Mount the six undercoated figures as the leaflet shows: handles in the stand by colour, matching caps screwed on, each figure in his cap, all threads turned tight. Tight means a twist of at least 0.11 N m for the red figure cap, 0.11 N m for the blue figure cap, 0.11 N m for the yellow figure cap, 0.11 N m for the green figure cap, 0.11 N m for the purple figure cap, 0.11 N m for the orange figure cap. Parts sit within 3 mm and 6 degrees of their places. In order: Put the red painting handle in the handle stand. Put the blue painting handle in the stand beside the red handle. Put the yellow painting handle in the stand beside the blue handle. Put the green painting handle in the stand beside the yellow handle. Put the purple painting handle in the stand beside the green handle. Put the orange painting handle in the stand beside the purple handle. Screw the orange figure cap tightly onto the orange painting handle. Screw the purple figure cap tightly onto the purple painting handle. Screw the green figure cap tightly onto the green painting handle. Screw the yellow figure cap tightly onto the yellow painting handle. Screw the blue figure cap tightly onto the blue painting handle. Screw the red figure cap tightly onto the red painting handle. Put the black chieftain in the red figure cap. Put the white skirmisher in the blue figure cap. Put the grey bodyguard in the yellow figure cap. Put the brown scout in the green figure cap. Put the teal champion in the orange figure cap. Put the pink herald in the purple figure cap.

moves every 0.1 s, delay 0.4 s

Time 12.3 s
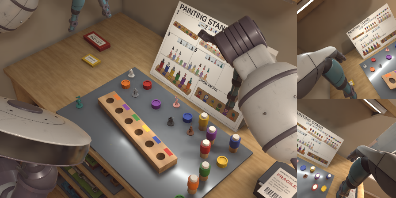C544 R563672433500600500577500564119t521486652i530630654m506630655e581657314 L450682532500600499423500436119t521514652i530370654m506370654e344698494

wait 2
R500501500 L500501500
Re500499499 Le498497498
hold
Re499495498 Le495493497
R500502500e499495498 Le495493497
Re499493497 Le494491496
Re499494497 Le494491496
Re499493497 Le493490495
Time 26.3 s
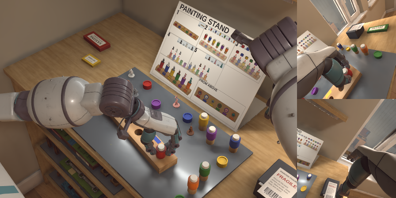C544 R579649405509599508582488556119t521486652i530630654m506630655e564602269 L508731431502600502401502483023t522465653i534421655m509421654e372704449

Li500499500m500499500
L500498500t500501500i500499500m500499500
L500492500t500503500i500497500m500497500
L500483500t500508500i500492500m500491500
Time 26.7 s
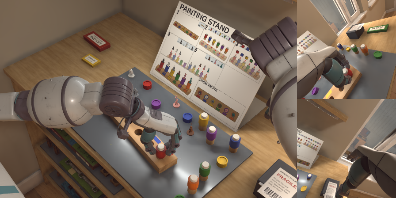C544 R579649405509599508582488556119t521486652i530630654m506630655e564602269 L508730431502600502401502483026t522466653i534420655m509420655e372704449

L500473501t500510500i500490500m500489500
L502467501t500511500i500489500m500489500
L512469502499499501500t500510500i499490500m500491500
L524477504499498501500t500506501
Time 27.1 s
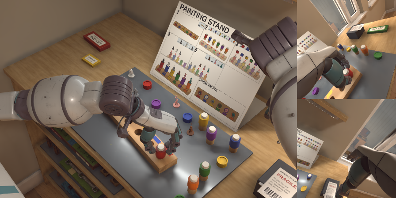C544 R579649405509599508582488556119t521486652i530630654m506630655e564602269 L508729431502600502401502483029t522468653i534418655m509418655e372704449

L539485508499497501500i500497500
L550492510499496501500
L557498511499495501500t500499500
L558502511500495501500
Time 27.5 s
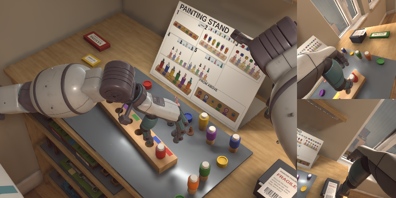C544 R579649405509599508582488556119t521486652i530630654m506630655e564602269 L511716432501600501402502482058t521482653i534404655m509403655e378701452

L558506512500495500500
L557508512501495499500
L555512511501495499500
L553514510501496498500
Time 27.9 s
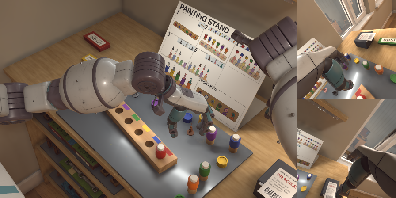C544 R579649405509599508582488556119t521486652i530630654m506630655e564602269 L531714436499600499403499477060t521483654i534402655m509402655e398700451

L544515509501496498500
L533515507501497499500
L520511505501498499500
L510508503
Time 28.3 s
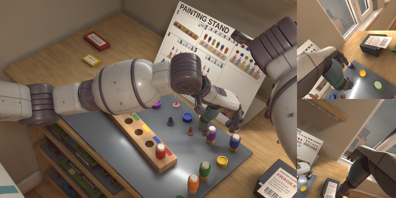C544 R579649405509599508582488556119t521486652i530630654m506630655e564602269 L554717440498600499404498470060t521482654i534402655m509402655e419698446

L504504501
hold
L500501500
hold
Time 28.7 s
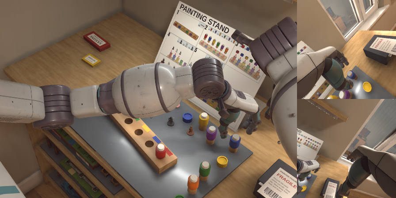C544 R579649405509599508582488556119t521486652i530630654m506630655e564602269 L566722442499600499406498467060t521482654i534402655m509402655e431695442

hold
hold
hold
L499507500t500496500i500504500m500504500
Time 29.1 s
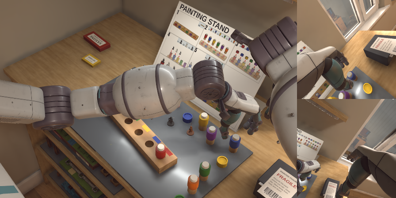C544 R579649405509599508582488556119t521486652i530630654m506630655e564602269 L567723442499600500406500467060t521482654i534402655m509402655e431695441

L499514500t500493500i500507500m500507500
L499520500t500490500i500510500m500510500e495504499
L500519500t500489500i500511500m500511500
L500516501t500489500i500511500m500511500
L500512500t500489500i500511500m500511500
L500506500t500490500i500506500m500506500
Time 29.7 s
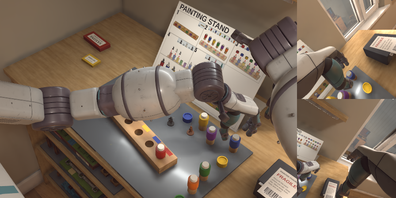C544 R579649405509599508582488556119t521486652i530630654m506630655e564602269 L567726442499600500406499467053t521479654i534406655m509406655e430696441

Lt500500499i500502499m500502499
Lt500494497i499504498m500503498
Lt501488496i498507498m500506497
Lt502482495i498509498m500507497
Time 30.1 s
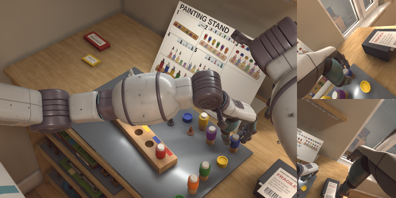C544 R579649405509599508582488556119t521486652i530630654m506630655e564602269 L567732443499600500406499467026t522466654i534419655m509420655e429697440

L500499500t502483496
L500493500m499507498
L499484500t502484496
L496472500
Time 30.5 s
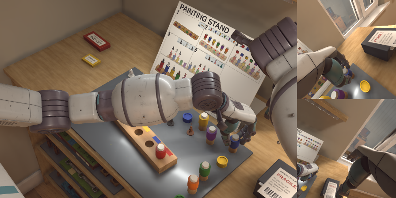C544 R579649405509599508582488556119t521486652i530630654m506630655e564602269 L567733442500600500406500467024t521465653i534421654m509421654e429698440

L490465500
L480461500
L470461500
L459469501
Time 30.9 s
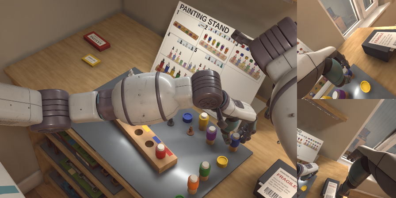C544 R579649405509599508582488556119t521486652i530630654m506630655e564602269 L567730442500600500406500467023t521464653i534421655m509421654e429697440

L452478500e464504516
L447490500e456506515
L445496500
L445503501
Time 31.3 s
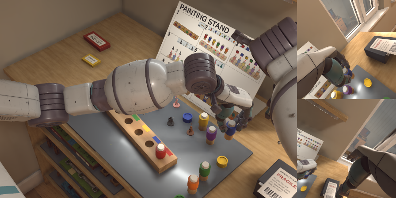C544 R579649405509599508582488556119t521486652i530630654m506630655e564602269 L559715443500600500406500467023t521464653i534421655m508421654e425696445

L445508500
L446513500
L448516500
L450519500
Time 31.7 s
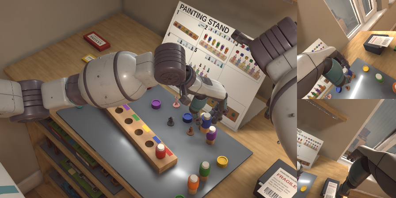C544 R579649405509599508582488556119t521486652i530630654m506630655e564602269 L539709443501600501406501467023t521464653i534421655m508422654e409698451

L454520500
L464517500
L474515500
L484511500
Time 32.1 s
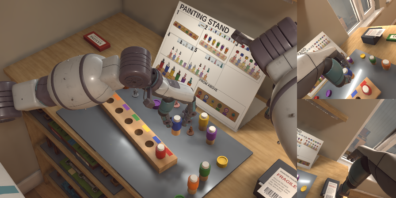C544 R579649405509599508582488556119t521486652i530630654m506630655e564602269 L517713443501600500406501467023t521464653i534421655m508422654e387701453

L491507500
L496503500
hold
hold
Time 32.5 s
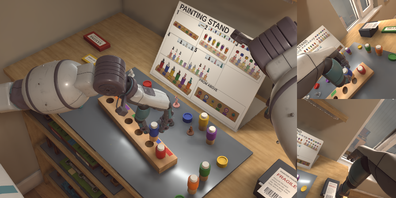C544 R579649405509599508582488556119t521486652i530630654m506630655e564602269 L502720444500600500406500467023t521464653i534421655m508422654e369701452

hold
hold
hold
hold
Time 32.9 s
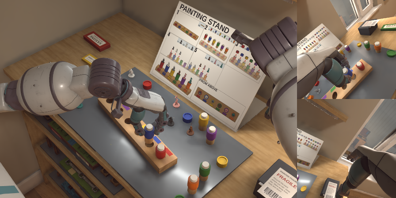C544 R579649405509599508582488556119t521486652i530630654m506630655e564602269 L499722444500600500406500467023t521464653i534421655m508422654e366701452

L500503500500500499500
L500505500500500498500
L500509500500500498500
L500511500t501485496
L500513500
L500512500
L500511500
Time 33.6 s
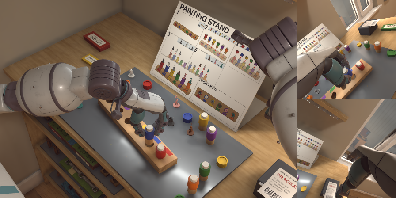C544 R579649405509599508582488556119t521486652i530630654m506630655e564602269 L500723444501600500406501467023t521464653i534421655m508422654e365701451

L500510500
L500507500
L500504500
L500502500
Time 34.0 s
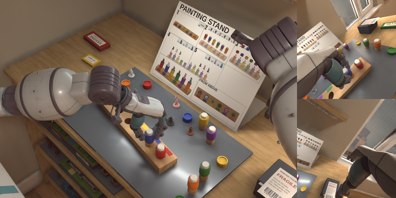C544 R579649405509599508582488556119t521486652i530630654m506630655e564602269 L500728444502600500406502467023t521464653i534421655m508421654e363702450

hold
hold
L500499500t501489497i499507498m500505498
Lt500496499i500502499m500502499
